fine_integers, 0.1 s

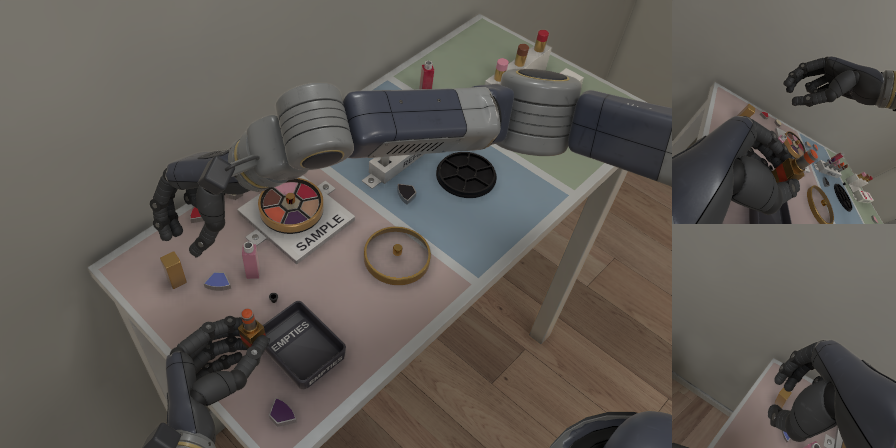R 600 170 951, 3 39 -92, 99 8 7, 24, tips 15 28 124, 23 68 125, 6 67 125, -10 40 65, -21 39 59. L 474 194 898, -4 -99 -13, -100 3 6, 16, tips 16 -31 124, 20 -62 125, 4 -62 125, -12 -57 122, -28 -59 109. Base. Camera 139 414 1581, 42 -47 -78, -74 -67 -1
60004,16976,95108,-19255,-21162,-4660,2416,1505,2831,12356,2335,6759,12464,602,6735,12488,-973,4043,6540,-2131,3920,5923,47410,19362,89842,13015,-12799,10757,1607,1572,-3109,12411,2027,-6187,12497,448,-6246,12531,-1239,-5747,12180,-2796,-5899,10890,0,0,0

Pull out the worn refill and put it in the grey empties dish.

57628,17452,97067,-18466,-22866,-3603,2744,1492,2550,12399,2331,6839,12476,600,6809,12520,-976,4058,6572,-2103,3930,5961,47407,19368,89855,13017,-12800,10758,144,1762,-5644,11485,1991,-4524,11841,474,-5355,12185,-1237,-5686,12174,-2784,-5827,10888,0,-8,1
